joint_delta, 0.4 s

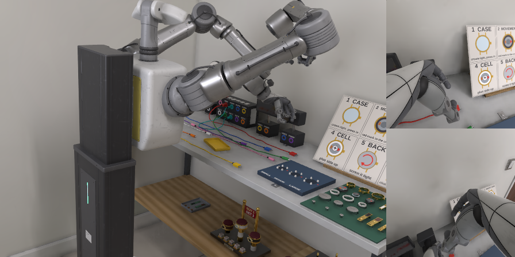R joints 120 73 -90 106 -102 73 -62, 645 -178 396, 41 41 -81, 71 -70 0, 22, tips 15 24 122, 17 77 124, 7 47 80, -11 44 71. L joints 123 21 -123 86 -119 18 -40, 655 -162 145, 1 -58 -82, -100 -1 0, 17, tips 16 -27 122, 18 -75 123, 7 -47 80, -11 -44 71. Torso joints 635. Base. Camera -720 -1198 655, 60 73 -32, 78 -62 6

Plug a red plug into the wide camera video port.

R500500500499500500500501t500499500m499500499r500500500 L438502536496425538520499t500501500m500500500r500500500 B500500500
